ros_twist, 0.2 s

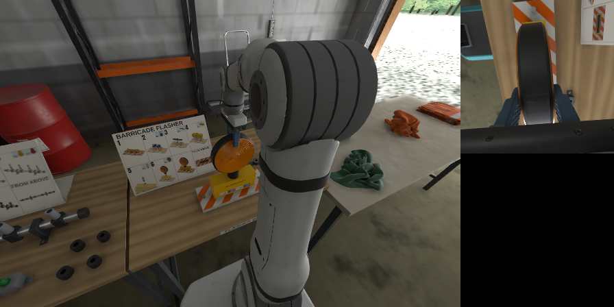R 482 -92 1165, -1 0 -100, 100 2 -1, 40. Base. Camera 1 118 1558, 69 -29 -66, -38 -92 0

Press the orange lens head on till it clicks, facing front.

twist: {linear: {x: 0.000, y: 0.000, z: 0.005}, angular: {x: 0.00, y: 0.00, z: 0.00}}
gripper: {position: 0.030}
cmd_vel: {linear: {x: 0.000, y: 0.000}, angular: {z: 0.00}}
